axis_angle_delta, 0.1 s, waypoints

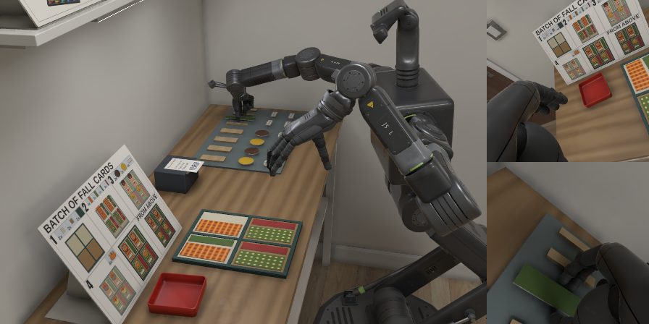R 509 -659 823, 0 -1 -100, -27 -96 1, 36, tips 15 22 124, 23 73 125, 6 72 125, -10 40 66, -22 39 59. L 360 422 1168, 0 0 -100, -100 0 0, 96, tips 15 12 123, 21 -106 124, 4 -106 125, -13 -107 122, -28 -104 102. Base. Camera 462 1453 1725, 2 -88 -47, -100 0 -3

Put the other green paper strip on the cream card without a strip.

right position: 0.0 -0.1 -0.2; rotation: -0.31 0.28 0.91 0.6; gripper: 1.2; thumb: 0.0 1.3 0.0; index: 0.0 -1.3 0.0; middle: 0.0 -1.4 0.0; ring: 0.0 0.0 -0.1; little: 0.0 0.0 0.0
left position: 0.1 0.0 0.0; rotation: 0.76 0.65 -0.09 0.1
base: 0.0 -0.1 0.0
